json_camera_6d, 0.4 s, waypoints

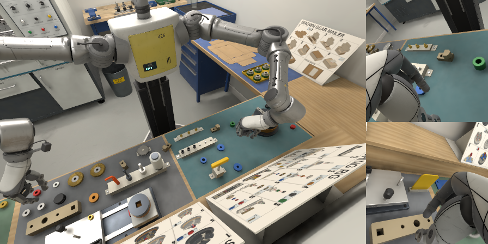R -496 245 575, 7 66 75, -28 73 -62, 10, tips 16 33 135, 17 71 136, 7 47 81, -11 43 71. L 293 58 778, 7 65 76, 95 18 -24, 26, tips 14 -21 134, 17 -80 136, 7 -47 81, -11 -43 71. Camera 732, -6 -66 -75
{"right": {"position": [-0.496, 0.245, 0.575], "rotation": [0.957, 0.168, -0.238, -0.283, 0.734, -0.617], "gripper": 0.010, "thumb": [0.016, 0.033, 0.135], "index": [0.017, 0.071, 0.136], "middle": [0.007, 0.047, 0.081], "ring": [-0.011, 0.043, 0.071]}, "left": {"position": [0.293, 0.058, 0.778], "rotation": [0.294, -0.740, 0.606, 0.953, 0.179, -0.244], "gripper": 0.026, "thumb": [0.014, -0.021, 0.134], "index": [0.017, -0.080, 0.136], "middle": [0.007, -0.047, 0.081], "ring": [-0.011, -0.043, 0.071]}}

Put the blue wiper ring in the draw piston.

{"right": {"position": [-0.496, 0.245, 0.575], "rotation": [0.957, 0.168, -0.237, -0.282, 0.734, -0.617], "gripper": 0.012, "thumb": [0.016, 0.033, 0.135], "index": [0.017, 0.072, 0.136], "middle": [0.007, 0.047, 0.081], "ring": [-0.011, 0.043, 0.071]}, "left": {"position": [0.157, 0.124, 0.767], "rotation": [-0.052, -0.753, 0.656, 0.996, -0.084, -0.018], "gripper": 0.027, "thumb": [0.014, -0.021, 0.134], "index": [0.016, -0.080, 0.136], "middle": [0.007, -0.047, 0.081], "ring": [-0.011, -0.043, 0.071]}}
